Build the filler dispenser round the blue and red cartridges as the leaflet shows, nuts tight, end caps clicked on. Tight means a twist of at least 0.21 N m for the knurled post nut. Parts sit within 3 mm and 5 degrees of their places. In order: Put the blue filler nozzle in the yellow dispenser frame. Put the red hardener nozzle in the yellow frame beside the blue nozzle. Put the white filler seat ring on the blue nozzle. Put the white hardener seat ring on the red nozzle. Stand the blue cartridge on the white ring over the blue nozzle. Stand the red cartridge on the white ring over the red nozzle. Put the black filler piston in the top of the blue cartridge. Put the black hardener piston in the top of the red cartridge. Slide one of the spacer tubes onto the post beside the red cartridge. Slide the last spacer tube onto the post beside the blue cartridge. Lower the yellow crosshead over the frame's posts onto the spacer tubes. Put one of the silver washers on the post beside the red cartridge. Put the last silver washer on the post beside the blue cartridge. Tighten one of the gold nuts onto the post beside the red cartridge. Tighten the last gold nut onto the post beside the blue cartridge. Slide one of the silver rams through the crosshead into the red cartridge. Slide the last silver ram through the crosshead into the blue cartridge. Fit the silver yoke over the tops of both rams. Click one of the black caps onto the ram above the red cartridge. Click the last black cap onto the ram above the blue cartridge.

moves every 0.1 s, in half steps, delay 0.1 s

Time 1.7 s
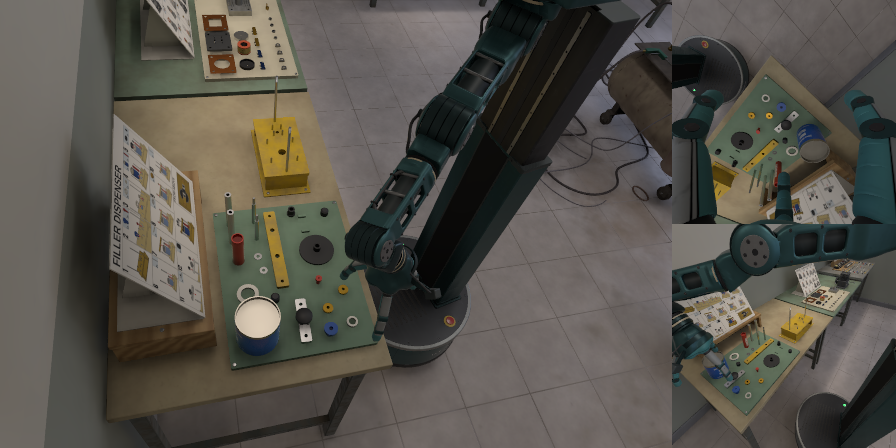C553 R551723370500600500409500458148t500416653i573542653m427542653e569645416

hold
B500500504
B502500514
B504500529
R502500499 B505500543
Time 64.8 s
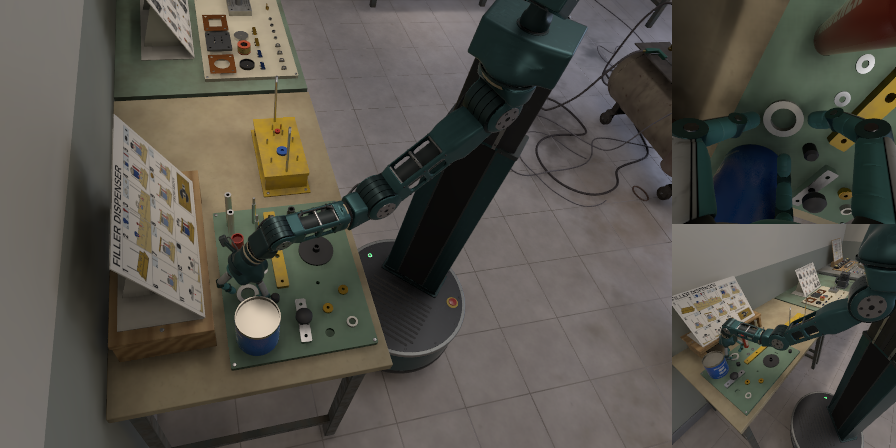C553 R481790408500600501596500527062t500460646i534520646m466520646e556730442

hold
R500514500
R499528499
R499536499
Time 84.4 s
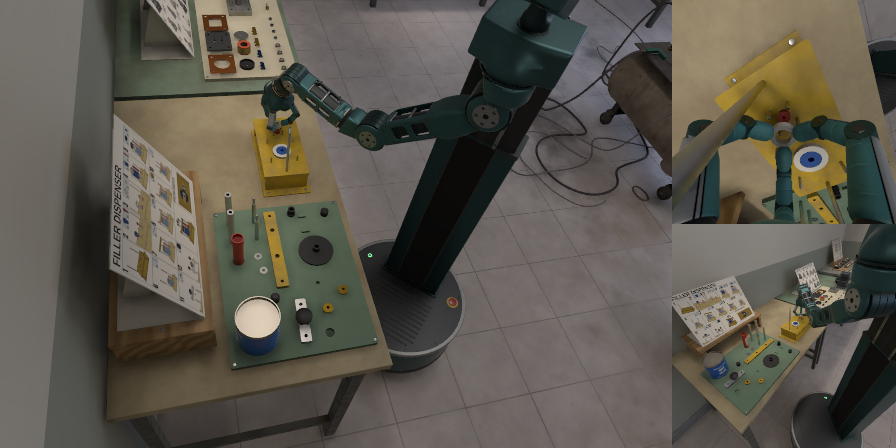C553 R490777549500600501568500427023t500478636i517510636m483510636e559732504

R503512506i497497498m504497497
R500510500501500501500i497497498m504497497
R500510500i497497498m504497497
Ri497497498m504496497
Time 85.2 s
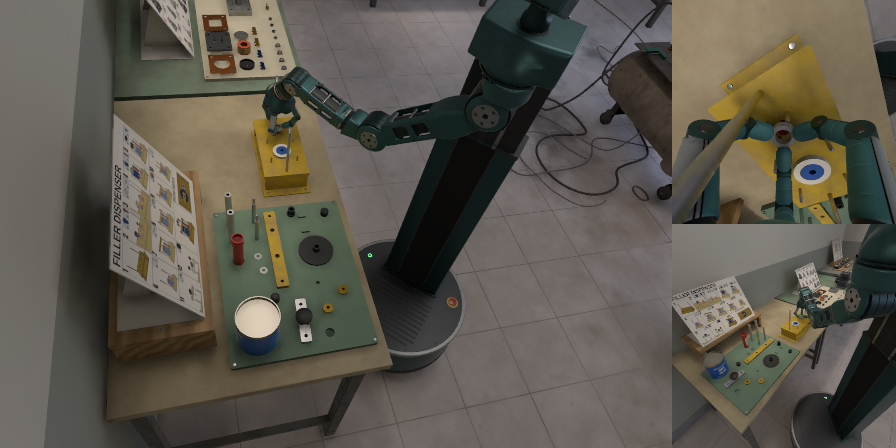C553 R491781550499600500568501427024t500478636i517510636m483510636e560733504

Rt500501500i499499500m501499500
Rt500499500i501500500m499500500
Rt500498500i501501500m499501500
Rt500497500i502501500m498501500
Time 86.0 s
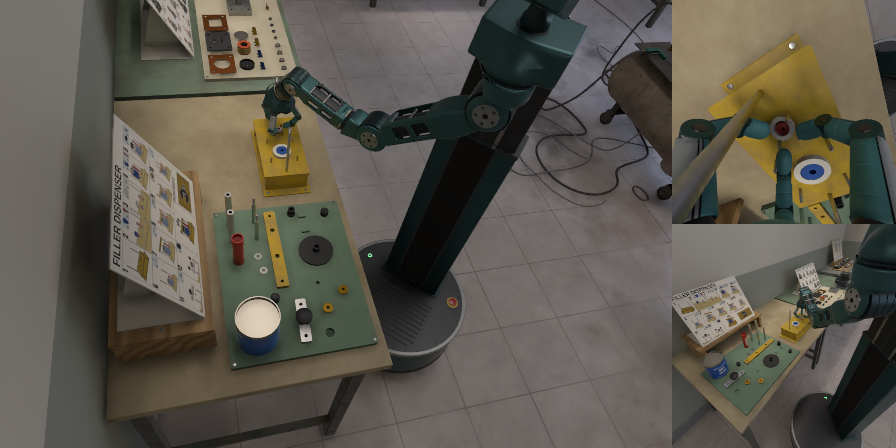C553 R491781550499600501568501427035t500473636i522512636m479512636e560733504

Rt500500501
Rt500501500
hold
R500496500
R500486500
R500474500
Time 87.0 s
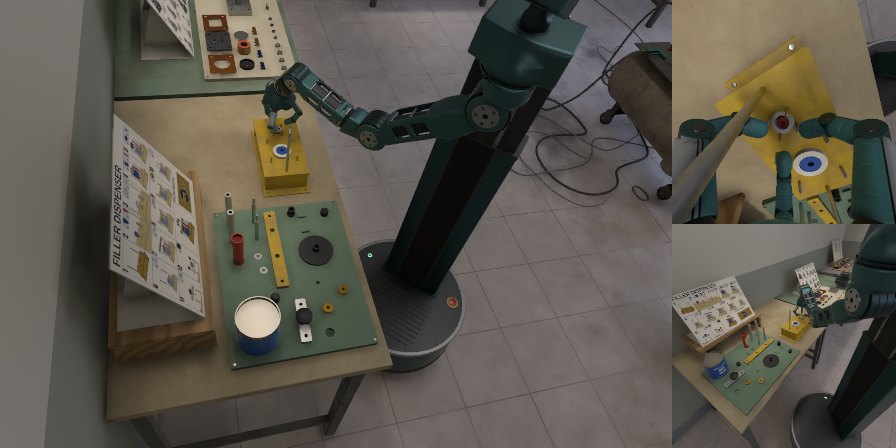C553 R491777550499600501568501427039t500472636i524514636m476514636e559732505

R500494497t500495501i505503502m495503502
R502488493500502500500t500492506i510506509m490506509
R503484486500508500500t500487515i514508516m486508516
R506486477500518500500t500485514i514508513m486508513
R508492470499528499500t500488508i510506507m490506507
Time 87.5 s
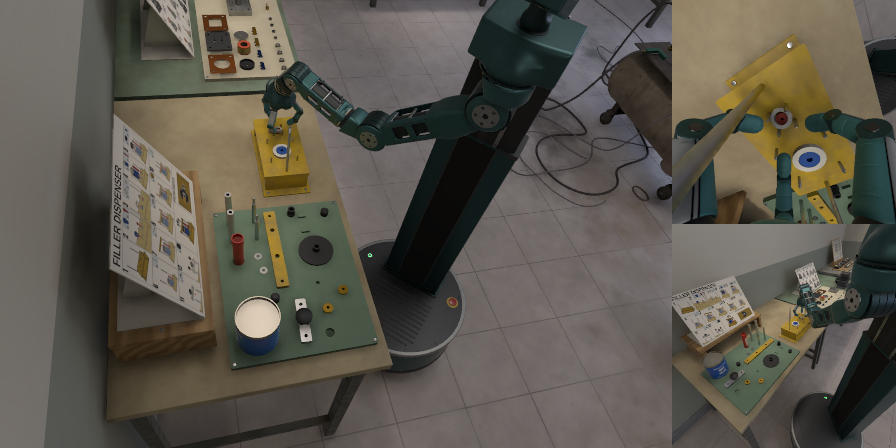C553 R491775549499600501566501425059t500463644i533519646m467519646e559732504

R508498468499534499500
R505500468500536500500t500497500
R506500472500538500500t500498500
R505500479499536499500t500498500
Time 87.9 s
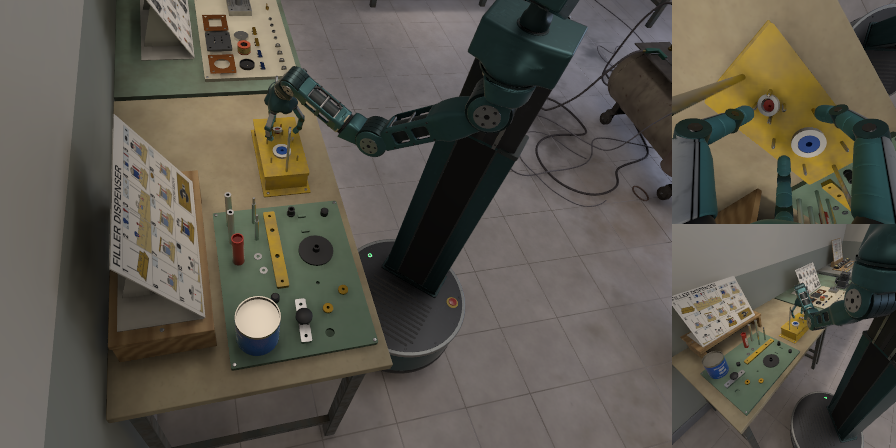C553 R493774543499600500548501412082t500451652i543525653m457525653e559734499

R503500486500534497500
R500500492500526497500
R501500496500518500500
R501504499500510500500
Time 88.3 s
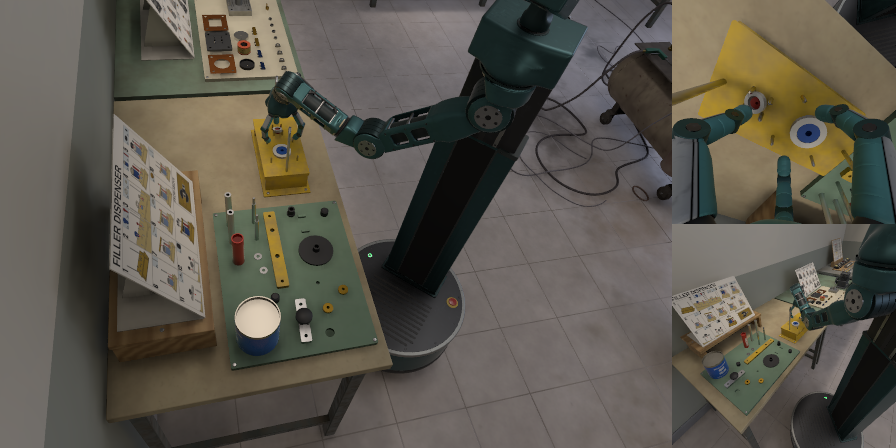C553 R493774540500600500526500404083t500450652i543525653m457525653e557733497

R501510499
R500510500
R500510500
R500506500
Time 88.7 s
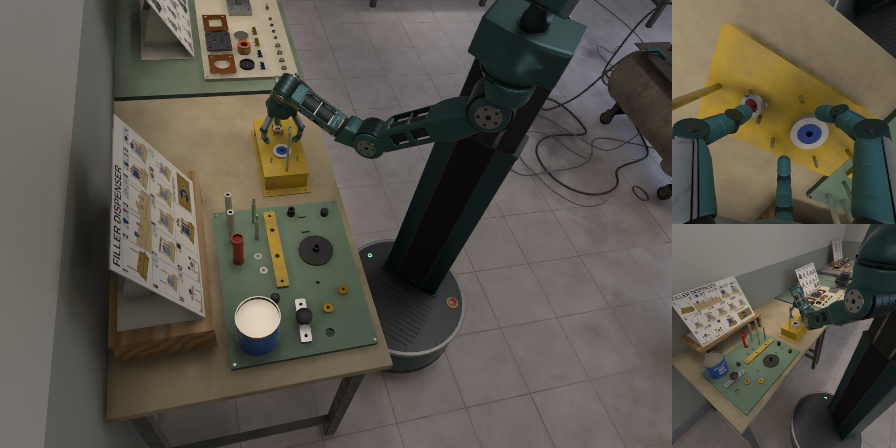C553 R493776539500600500522500402083t500450652i543525653m457525653e556733497

hold
hold
hold
R500506500
R500512500
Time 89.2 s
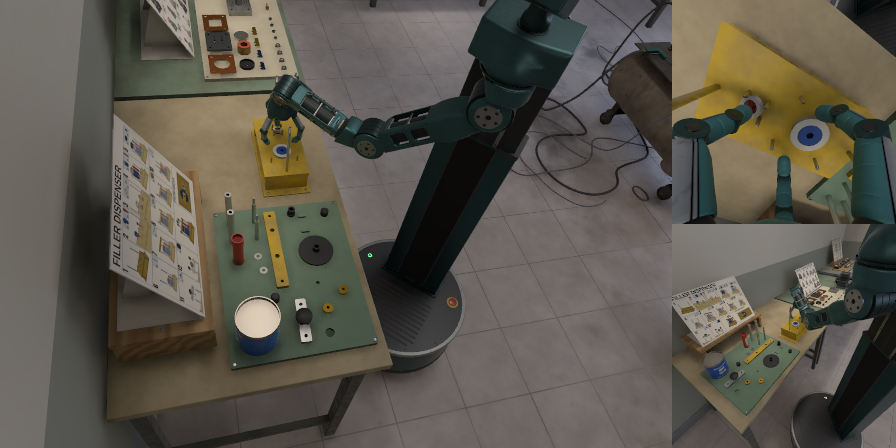C553 R493777539500600500522500402083t500450652i543525653m457525653e557733497

R500514500
R500512500
R500508500
R500506500
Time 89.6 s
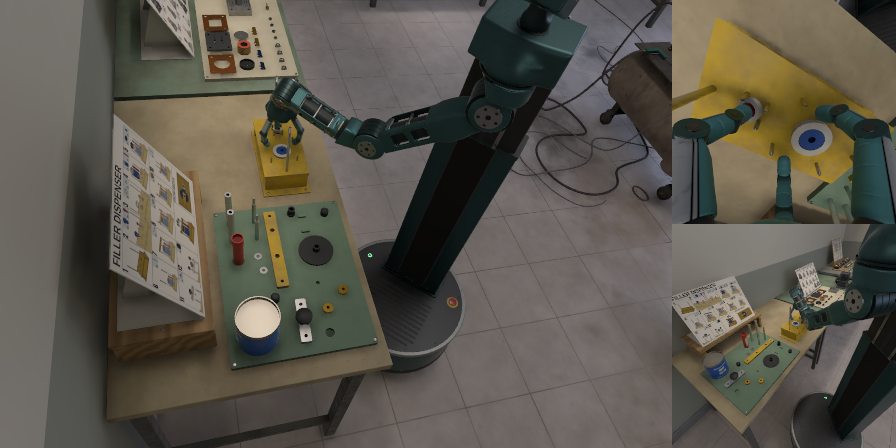C553 R493779539500600500522500402083t500450652i543525653m457525653e557733497

hold
R500502497
R501500496
R501500496
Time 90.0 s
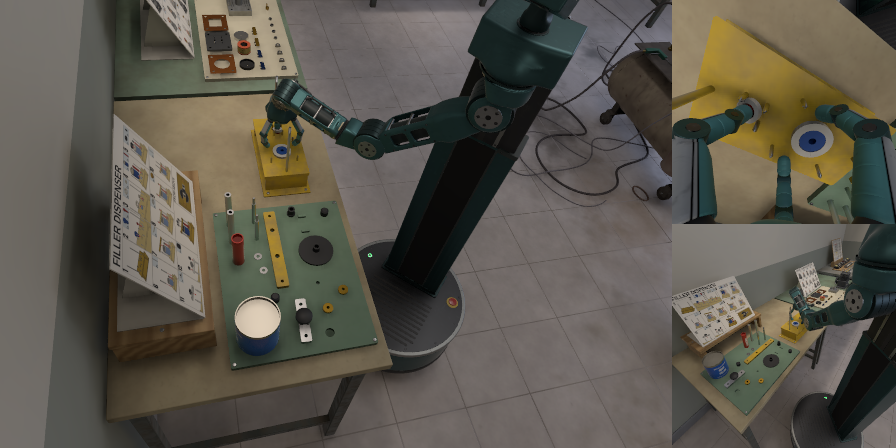C553 R493780539500600500522500402083t500450652i543525653m457525653e557733497

R501498496
hold
R500500497
hold
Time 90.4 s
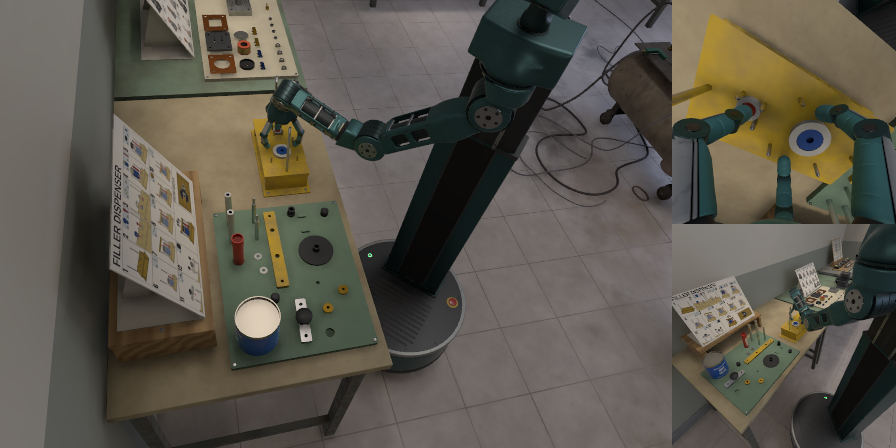C553 R493780538500600500522500402083t500450652i543525653m457525653e557734496

hold
hold
R501486501
R501474499
R502462493
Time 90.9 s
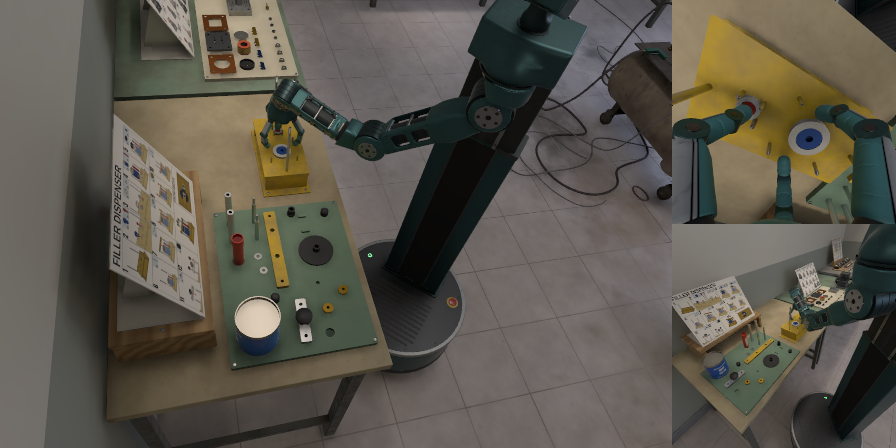C553 R493778538500600500522500402083t500449652i543525653m457525653e557734496

R503460486
R503464486
R504474487
R502486493
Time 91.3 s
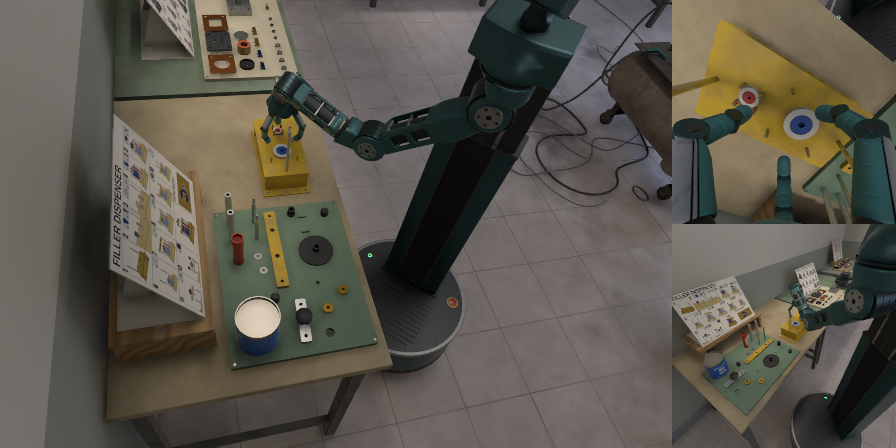C553 R494771536500600500522500402083t500449652i543525653m457525653e557733496

hold
R500500500
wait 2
Rt500495502i505503501m495503501
Rt500488502i514508502m486508502
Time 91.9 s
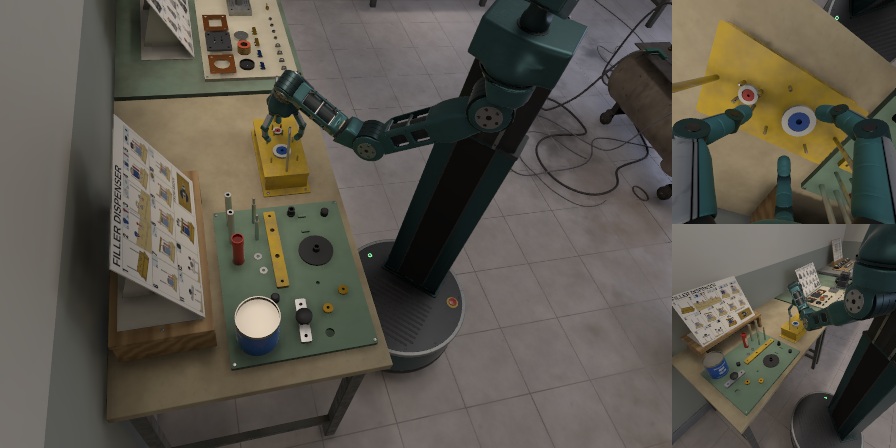C553 R494770535500600500522500402084t500449652i543525653m457525653e556733495

Rt500477502i522513501m478513501
Rt500472499i523513499m477513499
Rt500482499i517510498m483510498
Rt500489498
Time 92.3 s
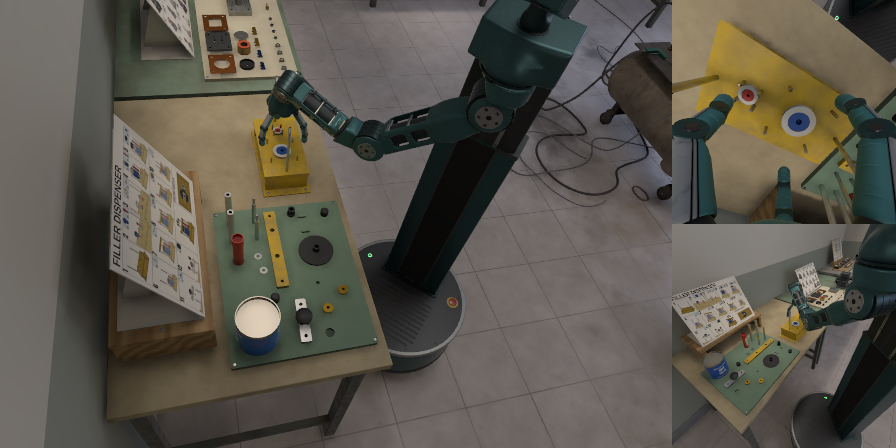C553 R494770535500600500522500402139t500422654i567539654m433539654e556733495

Rt500495498
hold
R500498497t500506500i497498500m503498500
R500486483500496500500t500514500i492496500m508496500
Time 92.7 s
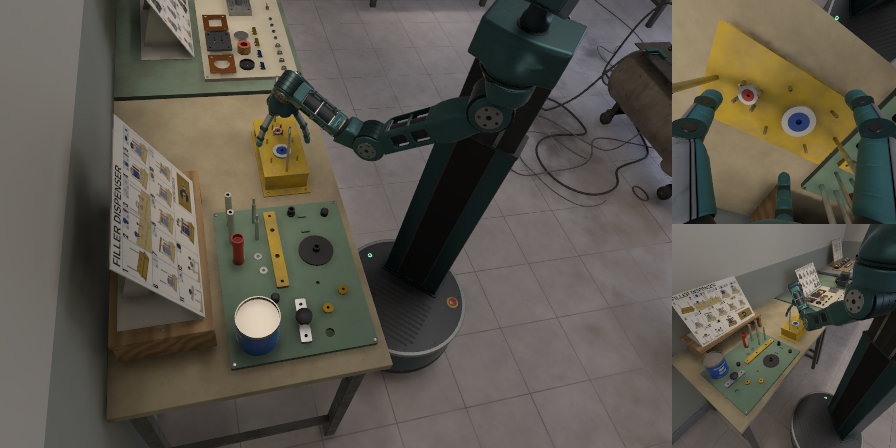C553 R494770535500600500522500402148t500415652i573542653m427542653e556733495

R499472465500490500500t500513500i490494500m510494500
R498454443500484500500t500509499i491495499m509495499
R498442426500480500500t500498501i497498501m503498501
R497438417500478500500t500508502i486492502m514492502
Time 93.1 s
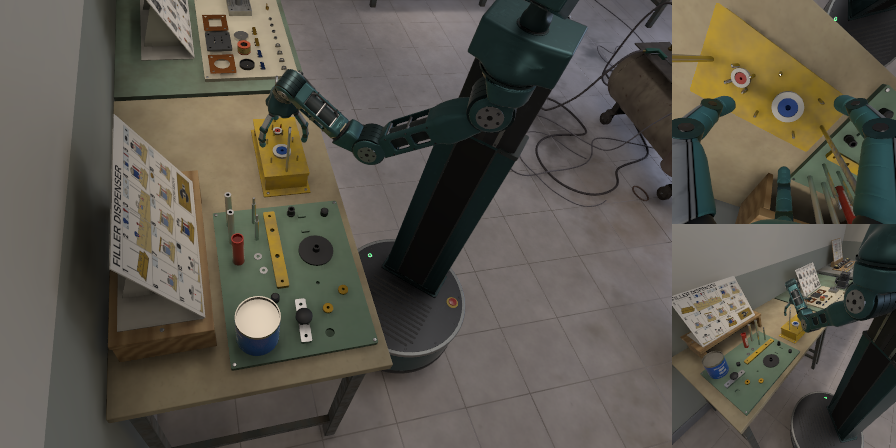C553 R494763527500600500530500405125t500430652i562536653m438536653e556734492

R497446411499476499500t500498500i498499500m502499500
R497466402499472499500t500500499
R496486395499468499500t500501499i497499499m502499499
R496500390499466499500t500514501i484491500m516491500
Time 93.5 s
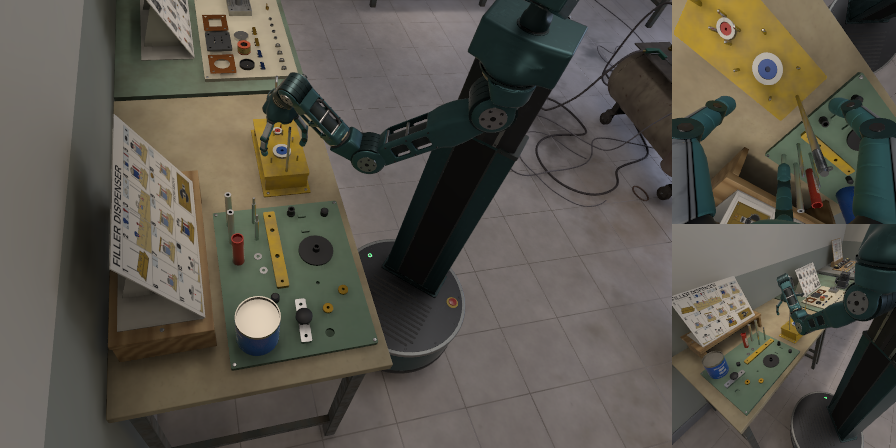C553 R493754508500600500547501412120t500429653i558533653m442533653e554735484

R496504387499466499500t500500499i503502499m497501499
R496506387500464500500t500496499
R498506388499464501500
R498506388497464500500
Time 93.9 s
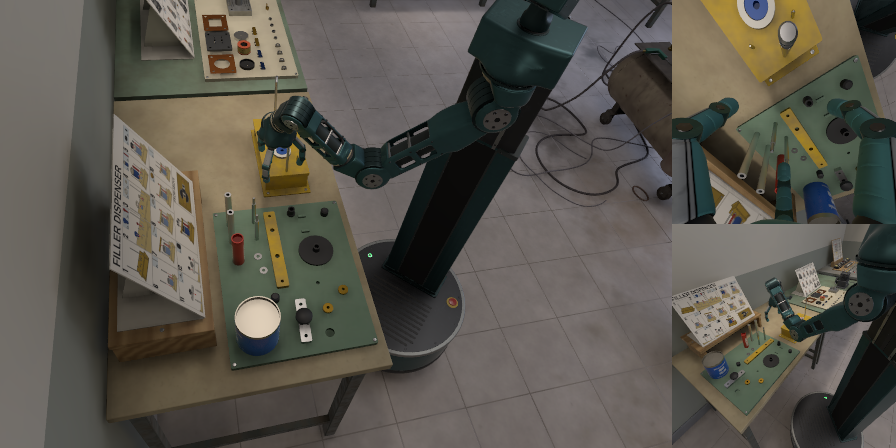C553 R493755485500600501567501426117t500432652i558533653m443533653e556737473

R498504388499464499500
R496504387499462499500
R496504387500464500500
R496504390499464501500
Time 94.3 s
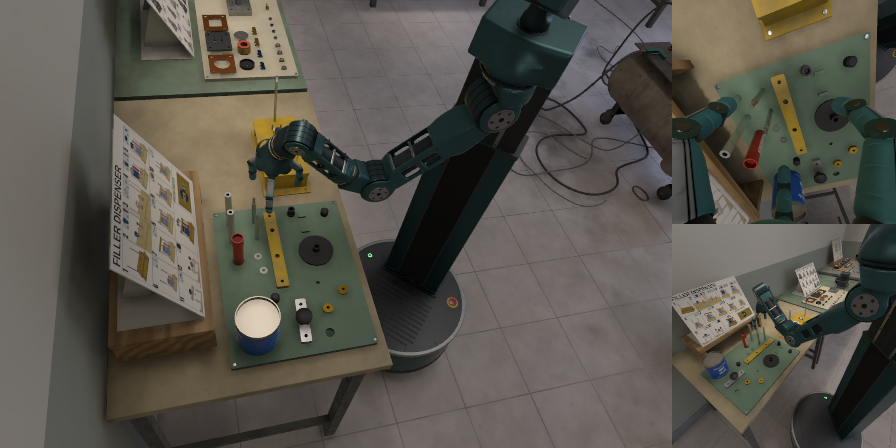C553 R492756462501600500584500446122t500431652i560535652m440535652e558738463

R498506388499464501500
R496506390499464501500
R496504387499466499500
R496504387499468499500
